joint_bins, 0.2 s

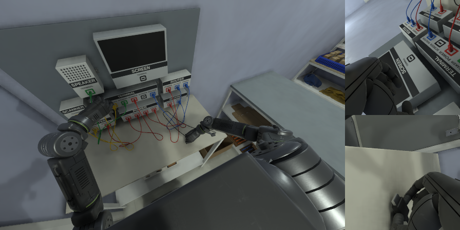R joints 13 54 -48 79 112 -49 -139, 398 -277 855, 44 18 -88, -39 92 0, 8, tips 15 24 90, 15 53 91, 6 38 53, -8 35 47, -18 35 43. L joints 11 2 -6 130 33 -63 -102, 539 97 1239, 98 5 -18, -5 100 0, 14, tips 14 -21 90, 14 -58 91, 5 -37 62, -8 -34 55, -18 -33 50. Torso joints 913. Base. Head -25 52. Camera 120 -33 1576, 56 -26 -79, -42 -91 0

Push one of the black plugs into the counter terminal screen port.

138 122 128 106 128 102 107 0 128 129 127 128 128 128 128 128 128 128 128 128 128 128 128 128 128 128 128 128 128 128 45 128 128 128 128 128 128 128 128 128 128 128 128 128 128 128 128 128 128 128 128 128
